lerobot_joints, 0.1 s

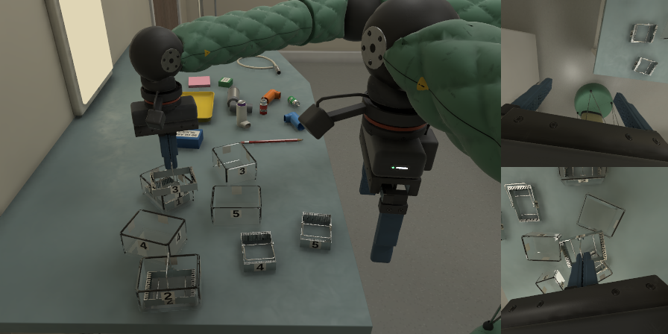R joints 90 14 -87 63 -91 92 -63, 970 19 165, 0 0 -100, 93 37 0, 1. L joints 101 60 -87 121 101 -98 62, 640 277 280, 0 0 -100, 0 -100 0, 110. Torso joints 526. Camera 744 686 615, 9 -82 -56, -99 -11 0
{"right_j1.pos": 90.1, "right_j2.pos": 13.9, "right_j3.pos": -87.2, "right_j4.pos": 62.9, "right_j5.pos": -91.3, "right_j6.pos": 92.0, "right_j7.pos": -62.8, "right_grip.pos": 0, "left_j1.pos": 101.2, "left_j2.pos": 60.1, "left_j3.pos": -87.2, "left_j4.pos": 121.4, "left_j5.pos": 100.9, "left_j6.pos": -97.7, "left_j7.pos": 62.2, "left_grip.pos": 100, "t1.pos": 525.7}

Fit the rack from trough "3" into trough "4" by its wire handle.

{"right_j1.pos": 90.0, "right_j2.pos": 9.9, "right_j3.pos": -87.3, "right_j4.pos": 58.0, "right_j5.pos": -91.9, "right_j6.pos": 91.4, "right_j7.pos": -49.7, "right_grip.pos": 0, "left_j1.pos": 101.2, "left_j2.pos": 60.1, "left_j3.pos": -87.2, "left_j4.pos": 121.4, "left_j5.pos": 101.0, "left_j6.pos": -97.7, "left_j7.pos": 62.2, "left_grip.pos": 100, "t1.pos": 525.7}
